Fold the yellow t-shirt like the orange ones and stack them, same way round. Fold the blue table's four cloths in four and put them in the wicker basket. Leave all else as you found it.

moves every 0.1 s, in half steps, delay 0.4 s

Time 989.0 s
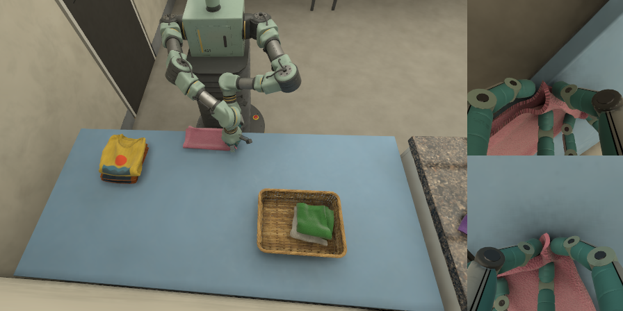C560 R479754408500600505412502452013t500488647i513508647m486510646e429672451 L480755432505586450594478473024t500517647i518490647m479489647e539680441

R499506513t500516491i481488488m514489492 L500494504t500494500i495503500m507503499
R499506513t500528482i469481473m528481480 Lt500493499i494504499m508504498
Rt500534474i462477461m534477470 Lt500497498i493504498m504502498
Ri462476462m531480472 Lt500490495i490506494m511506494
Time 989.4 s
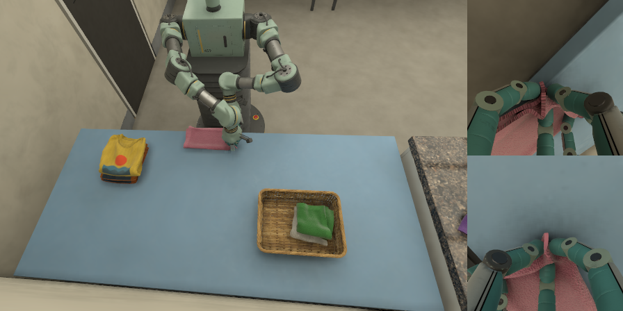C560 R479753409500600505412503452011t500491648i511507649m485511646e429672451 L480754432505586450594478473013t500510647i512493647m483491648e539680441

Ri463476463 Lt500477487i475515482m527515483
Rt500532476 Lt500467477i464521467m538522468
Lt500465474i461524461m540524463
hold
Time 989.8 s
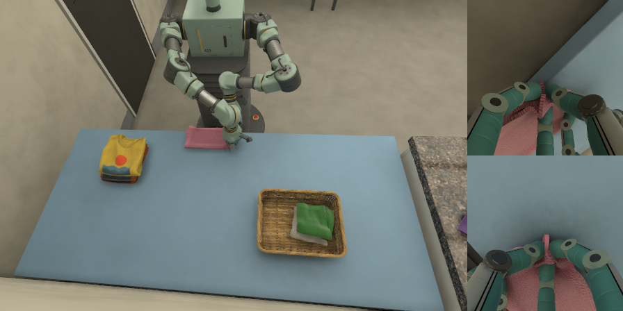C560 R479754410500600505412503452004t500494647i509508647m490508644e428671450 L480754432505586450594478473010t500509649i511493649m485491649e539680441

hold
R500498504501500497500 L499492503
R500492504 L499488503502502499500
R501484504503500497500 L498480501504504499500
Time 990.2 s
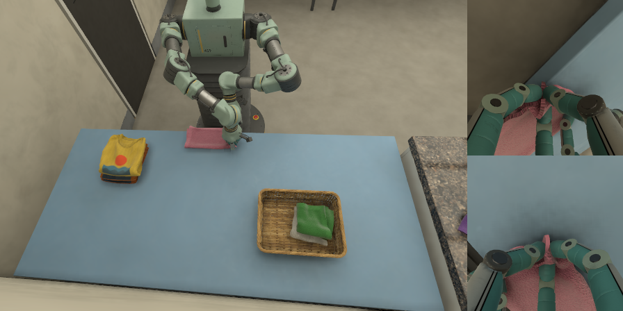C560 R479754410500600505412503452004t500494647i509508647m490508644e428671450 L480754432505586450594478473005t500506647i509493647m489492647e539680441

R501478504503498497500 L500474500506506498500
R501472504502500495500 L500472500505506496500
R501470504502500495500 L500470500505506496500
R501472502502500495500m530480473 L500474500505504496500
R499476503503500497500 L500476500
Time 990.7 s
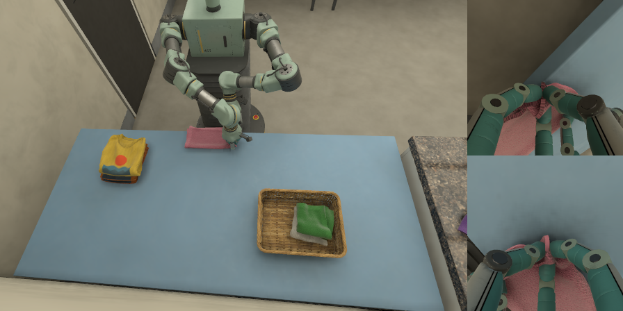C560 R480753411502600506412504452004t500494647i509508647m490508644e427671450 L480752432505587451593478472005t500506647i509493647m489492647e540679441

R499484503 L500484500504502499500
R499490503502500499500
hold
hold
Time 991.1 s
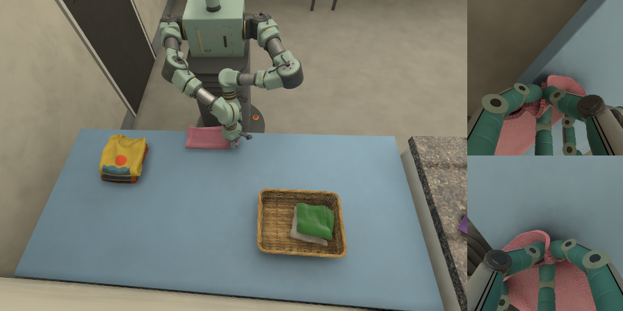C560 R480749411504600508413507452004t500494647i509508647m490508644e426669450 L480748432505588453592477468005t500506647i509493647m489491647e541675441

hold
R507498502503500501500 L509498501501500502500
R517496500503500503500 L519496499502502506500
R526494496506500504500 L530494500505504509500
